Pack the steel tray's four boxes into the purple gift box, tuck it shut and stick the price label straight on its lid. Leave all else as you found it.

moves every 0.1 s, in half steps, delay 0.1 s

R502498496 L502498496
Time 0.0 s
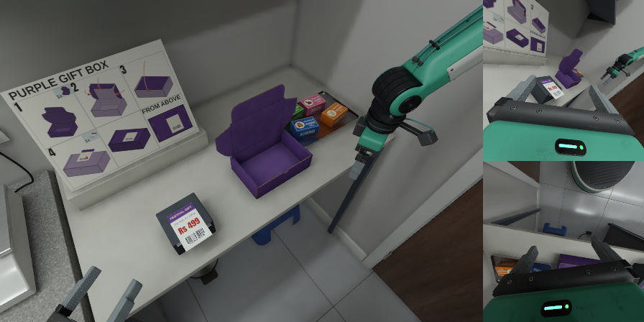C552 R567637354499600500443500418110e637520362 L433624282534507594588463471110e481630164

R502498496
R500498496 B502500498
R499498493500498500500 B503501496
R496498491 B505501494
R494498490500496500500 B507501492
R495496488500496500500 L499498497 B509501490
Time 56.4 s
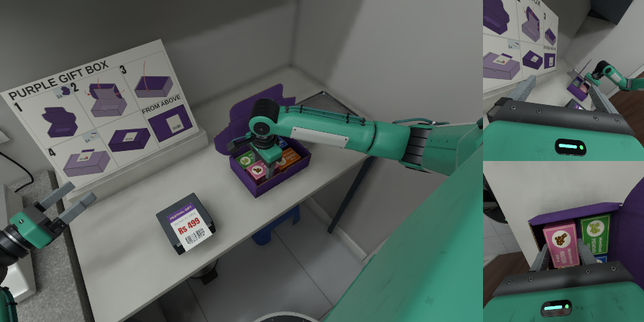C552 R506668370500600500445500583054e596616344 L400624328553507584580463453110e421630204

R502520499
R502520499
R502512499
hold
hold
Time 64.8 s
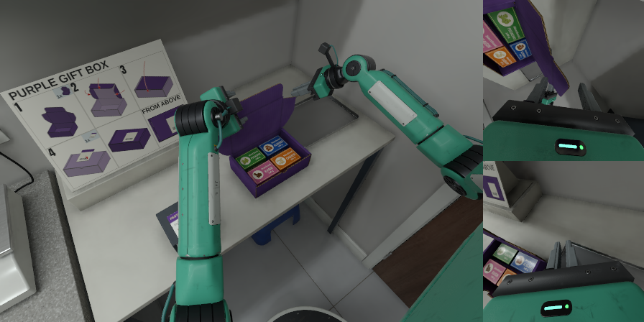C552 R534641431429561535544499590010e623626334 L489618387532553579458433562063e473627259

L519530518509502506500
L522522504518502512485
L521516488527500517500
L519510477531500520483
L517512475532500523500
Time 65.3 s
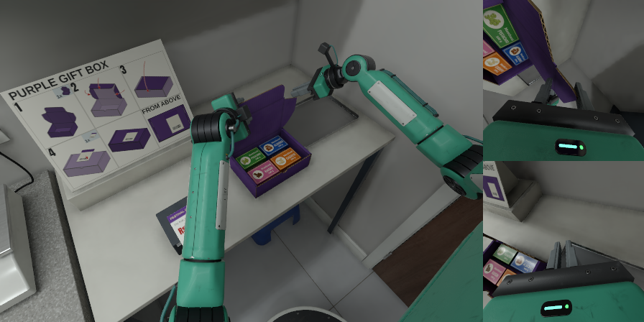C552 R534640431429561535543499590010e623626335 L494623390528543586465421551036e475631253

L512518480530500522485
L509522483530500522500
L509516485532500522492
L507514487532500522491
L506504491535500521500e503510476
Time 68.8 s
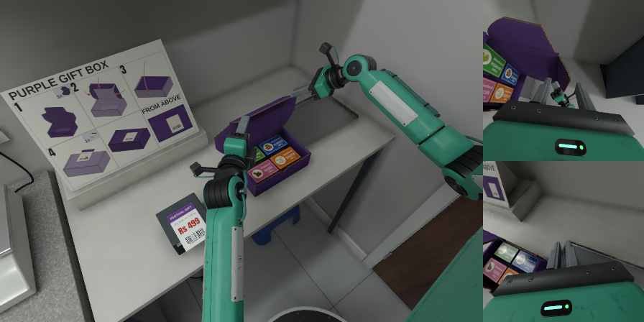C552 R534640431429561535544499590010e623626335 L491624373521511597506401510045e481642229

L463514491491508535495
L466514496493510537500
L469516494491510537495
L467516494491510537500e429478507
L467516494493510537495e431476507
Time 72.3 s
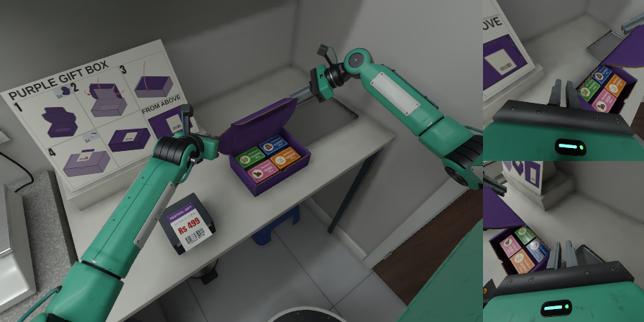C552 R532639420420559511510495599010e627623336 L470641379522559577595504470011e430609247

R519500445498516500500 L540498459500482498500
R507500444 L547500468
R491500451498490500500 L545500486498508498500
R479500461498472500500 L541500500498528500500e479468526
R471500472500462498500 L534498513498538502500e468446541
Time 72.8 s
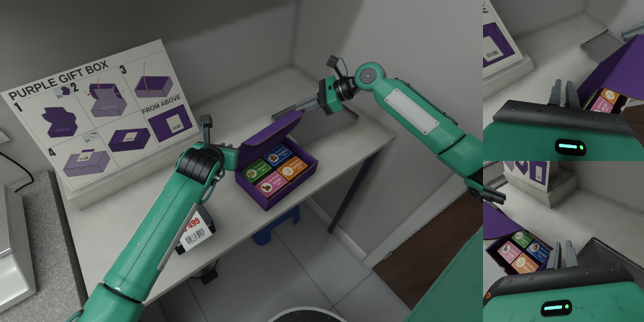C552 R533640408420559509508496600010e632625329 L481641373524560577595502469011e432613245

R468500478500462498500 L529500518498538502500e475444546
R470500486500468498500 L520498522500532500500
R473500493500476498513 L510496520500524500511
R475500501500484500500 L502496521500516500500
R480500508500488500530 L497498518500512498529
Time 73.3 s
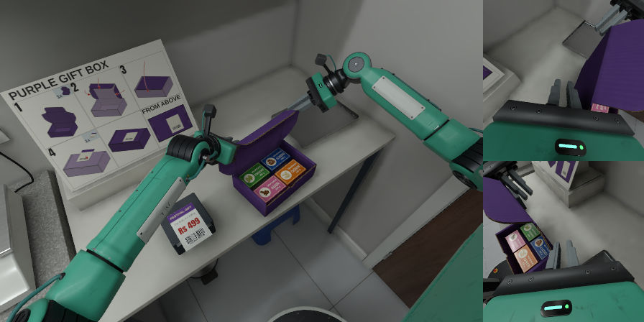C552 R527639407421560489483496598022e626622338 L484641378542561567584503445022e428602254

R482500509500484500500 L495500515502516498500
R483500505500478500509 L498504512502522500509
R485500501500470498500 L498504510502530502500
R489502496502466498500 L503504505502536502500
R499506485510468502500 L509506494507532505500
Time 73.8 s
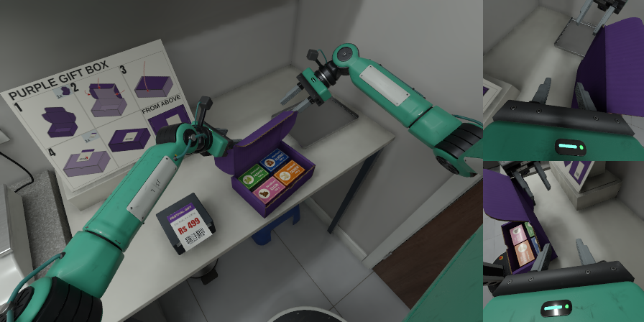C552 R524639409425560472461495592051e617618347 L484641381555562556570503428051e430599260

R509510473517476507486 L520506479517524509486
R515516466526486513500 L522514472525514517500
R514522468531496518500 L516522470533506521500
R511528474533500521500 L511532474537502521500
R506534479535500521500 L506544477537502521500
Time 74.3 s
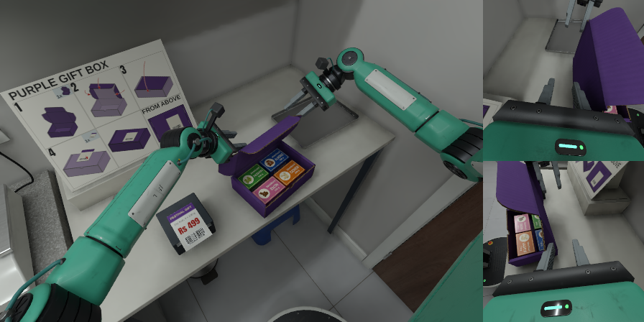C552 R528640402421557476453471583036e624621340 L489640376552559561559527424037e428600256

R501536482535496517500 L504550480539508522500
R503528482536490515500 L509536485539514522500
R510518481535486511500 L514518482534518523500
R516512481535484509500 L516512479530520526500
R514510482534482504500 L514512480523520529500
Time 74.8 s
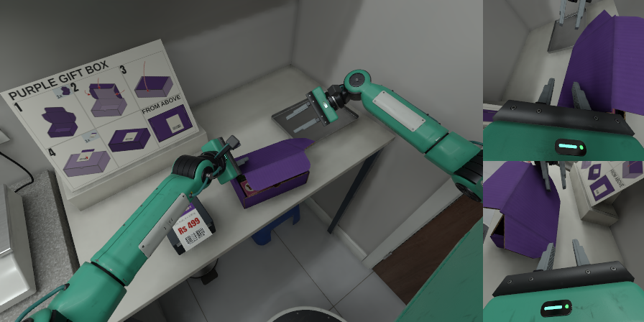C552 R530648398416552485451441565037e629626330 L490649372547553571541558429036e427606249

R507514487534480502500 L509516483517520530500
R504516491533480500500 L507518487515520529500
R504514491533480498500 L503520486512522531500
R504512491531482496500 L502516488510520531500
R503510493525484497500 L502514488507516526500
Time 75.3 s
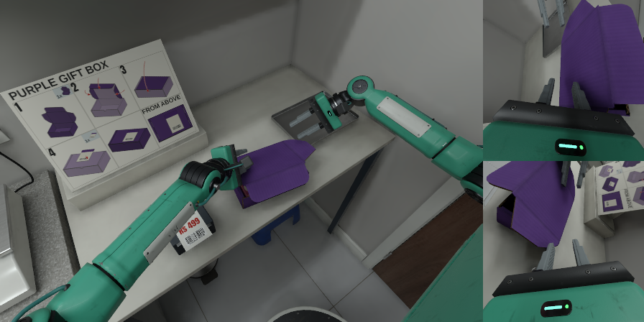C552 R532652396419557486442427536037e632626328 L493652370545556570511574433036e426603250

R503506494515490499500 L500512490503510517500
R501500496506496499500
hold
hold
R528486501
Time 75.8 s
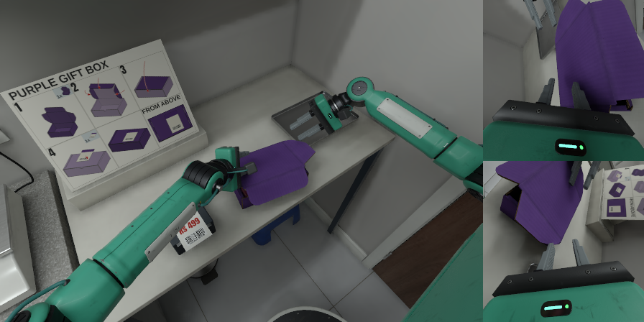C552 R532653396420559487440425528037e632625328 L493653369544558569503575434036e426603251

R557472503502502500494 L494500497
R573466492507508505500 L491482502
R571468471510516512492 L484464507500498500500
R555478449515522515500 L476460510497490493500
R534486437519526518492 L468468508492482486496
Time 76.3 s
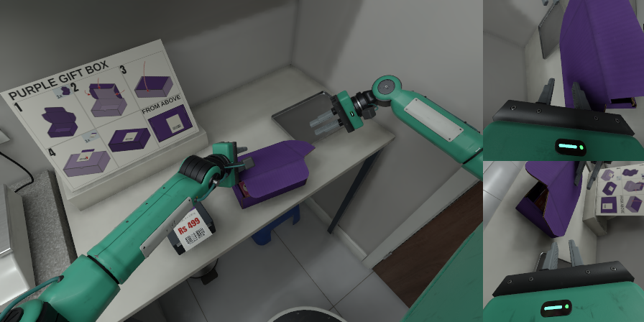C552 R548646392416554499448419528023e647624315 L491648371544558569506575434036e424600251

R523490431521528520500 L464478505492476480500
R521490433521528520493 L464488505492472478494
R512490435521528518500 L467494504490470478500
R504492436521528518500 L467492504490470476500
R492492437521528520500 L467492504492470476500
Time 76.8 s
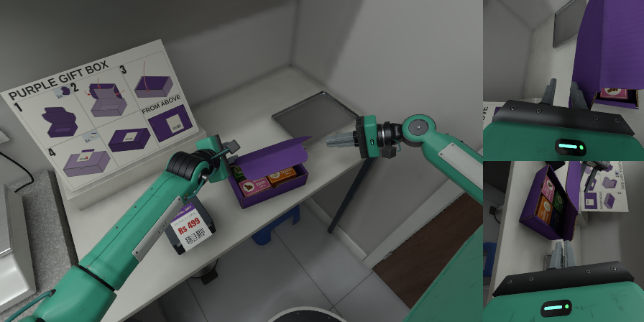C552 R552644375412537529469408522005e649629278 L482645373537556574536564433029e425605247

R478492437521528520500 L465494503492470476495
R461492438521528520500e421516369 L465494503490470476500
R447494439521528518500 L465494503490470478500
R436494441521528518500 L467492504490472478500
R435494445519528518500 L469494502492474478500
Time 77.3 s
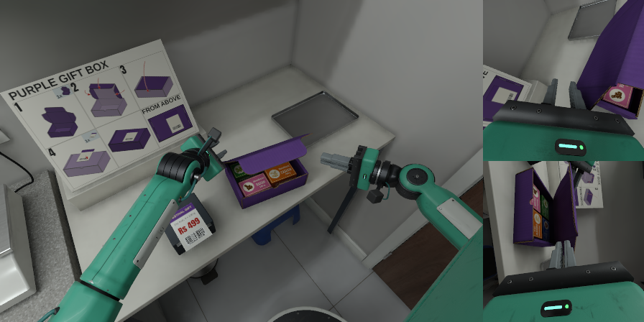C552 R542643359418514556490401509005e629632246 L473643374529556578565548441024e429611243

R458496463512518512500e455494449 L479494502494482487500
R485500483505506505500e511496498 L494498499499492496497
R502500498e543498529 L502498500500498500497
R499500496502502502500e526498515 L500498500498496498500
R479498480507508505500 L484496501496486489500
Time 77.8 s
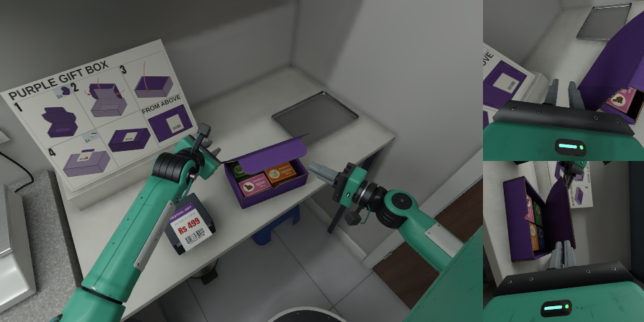C552 R536642355423506563496400504005e628630241 L470643375526556579573541446021e430613242

R469496470509512508500e425498445 L471494501494476480496e509510498
R476496477507508505500e444498461 L463494501490470476500
L463494501490470476497
L469494504490470476500
L470494507490470478500
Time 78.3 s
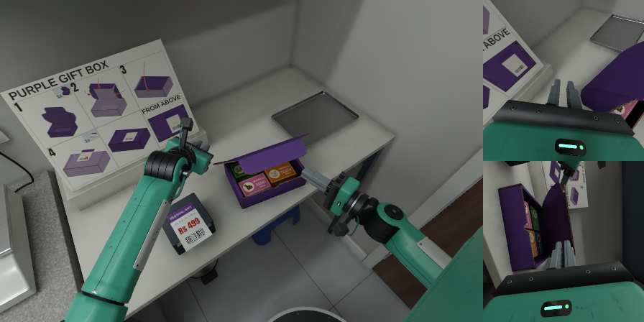C552 R531642351426500567500400500005e618630233 L461642375518558580591521464014e433616241

L469494504490470478500
L467494502492472478496
L469494500492474480500
L478496500493480484500
L490496500498490491500
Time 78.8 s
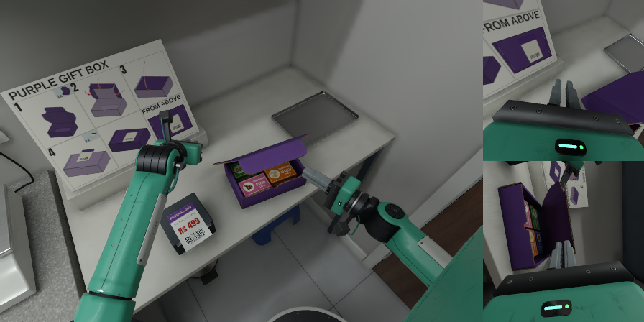C552 R532642351426500567500400500005e618630233 L453641376511561578599501485010e436619242

hold
L500498498500498500500
hold
L502498498
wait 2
R502500500 L504498501
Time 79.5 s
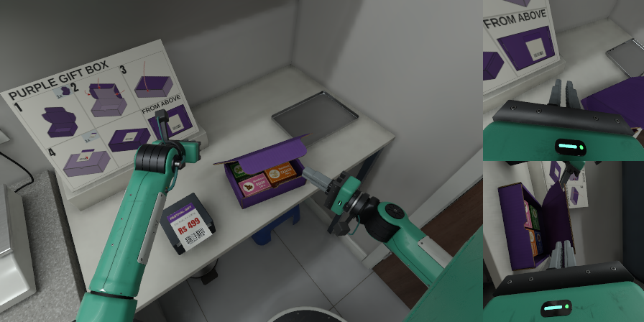C552 R532642351426500567500400500005e618630233 L453641376510561578599500487010e437619242

hold
hold
hold
hold
Re518500512
Re533500521
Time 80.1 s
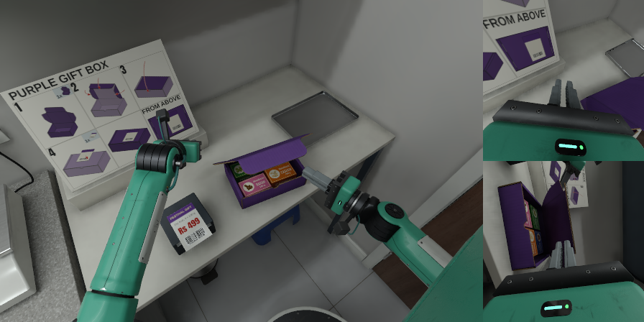C552 R532642351426500567500400500005e619630234 L453641377510561578599500487010e437619242

R500502500e532504526
R485510513e510516532
R466516528e487528546
R449512541e483534568
R442506550e495536589
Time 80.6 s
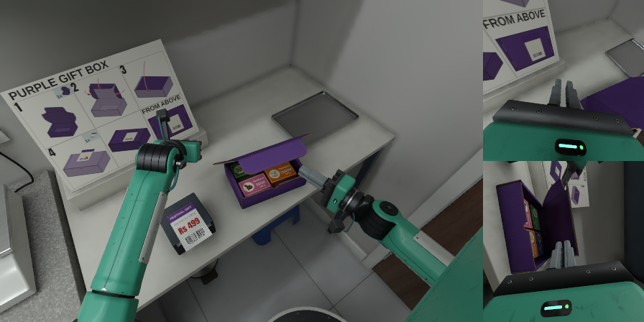C552 R527645355426500567500400500005e621634244 L453641377510561578599500487010e437619242

R441502554e508536609
R441500554e518530628
R447492553e533518647
R453482552e537506658
R466474549498500500500e540492654
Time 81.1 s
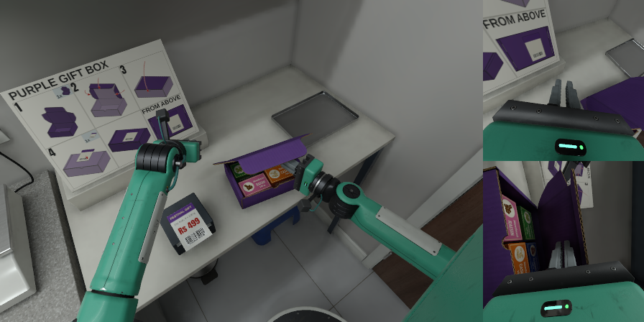C552 R512644370426500567500400500005e625641277 L453641377510561578599500487010e437619242

R476462548e537480648
R481460547493500497500e537464660
R479468545481500492500
R482478543472500488500
R482488543468498486500
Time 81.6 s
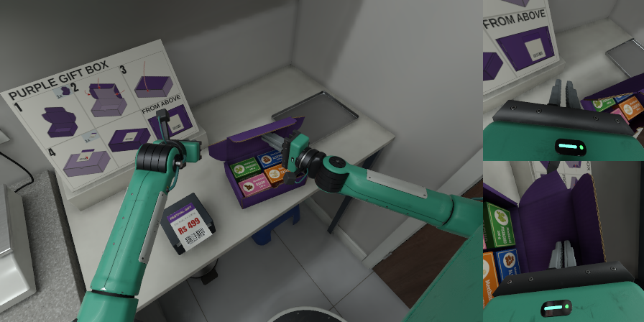C552 R505636383427508568497400509005e633631317 L453641377510561578599500487010e437619242

R481494547470498486500
R477502555476500489500
R473510556485500495500e469464576
R476514548e472468562
R494502511e495472538
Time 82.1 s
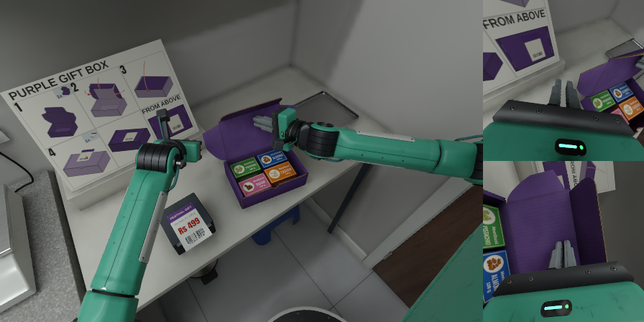C552 R500637397428528564489405529005e629618341 L453641377510561578599500487010e437619242

R512488468504500501500e517486505
R527486432513500505500e530516459
R532492419523500508500e533540423
R531498422524500511500e528546410
R524500437521500508500e520542416
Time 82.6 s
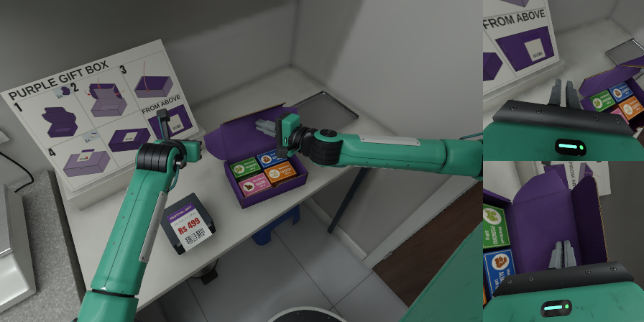C552 R504636386427519566492402519005e637622330 L453641377510561578599500487010e437619242

R513500464513500505500e508526447
Re500512480
hold
hold
hold
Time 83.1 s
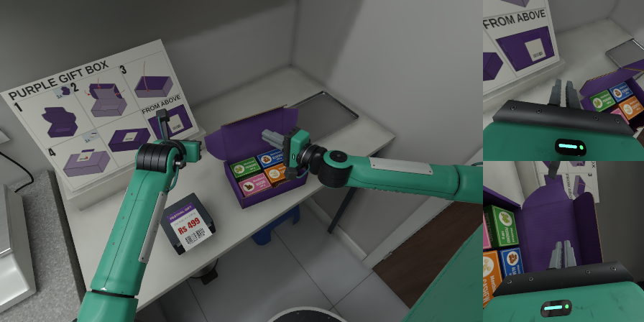C552 R507636380427511567495401511005e638625323 L453641377510561578599500487010e437619242

R501494496502500502500
R499488494501498506500
R497478493500498512500e498506491
R496466491501496518500e496508487
R496456489499494524500e498512479
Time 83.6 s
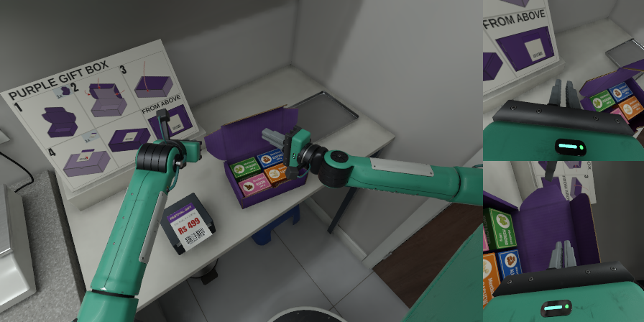C552 R506633380425507566501401511005e638626321 L453641377510561578599500487010e437619242

R497450485501492529500e497514471
R500446480500488531500
R504448478499486528500
R509452475497484526500e501518453
R511458476496484522500e501516453
